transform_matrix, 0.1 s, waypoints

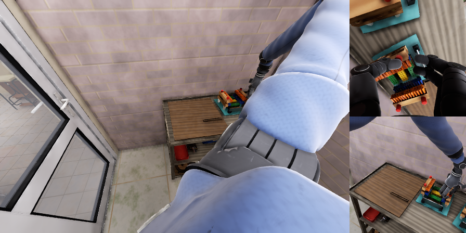R 231 -1107 151, 0 0 -100, -40 92 0, 27, tips 0 -25 158, 15 24 160, -15 24 160. Base. Head -46 44. Camera 109 -70 734, 49 -51 -71, -72 -69 0
matrix: -0.916 -0.402 0.003 0.231 -0.402 0.916 -0.004 -1.107 -0.001 -0.004 -1.000 0.151; gripper: 0.027; thumb: 0.000 -0.025 0.158; index: 0.015 0.024 0.160; middle: -0.015 0.024 0.160
base: 0.000 0.000 0.000
head: -0.803 0.776

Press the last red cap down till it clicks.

matrix: -0.916 -0.402 0.003 0.231 -0.402 0.916 -0.002 -1.107 -0.002 -0.003 -1.000 0.141; gripper: 0.028; thumb: 0.000 -0.026 0.159
head: -0.797 0.774
